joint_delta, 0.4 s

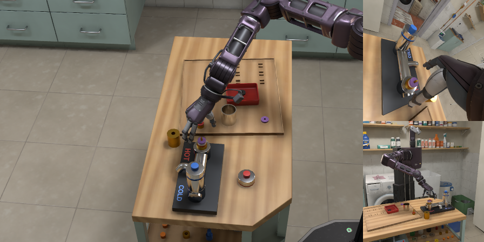R joints 90 70 -114 104 63 -33 33, 500 -291 124, 0 0 -100, 96 29 0, 81, tips 12 -10 103, 20 88 105, 6 90 105, -8 34 55, -18 33 50. Torso joints 762. Base. Camera 885 755 1319, -21 -67 -72, -93 35 -6

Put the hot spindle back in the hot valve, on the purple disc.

R505518511516478473544485t500511502i500488501m500488500r500500500l500500500 B500500500
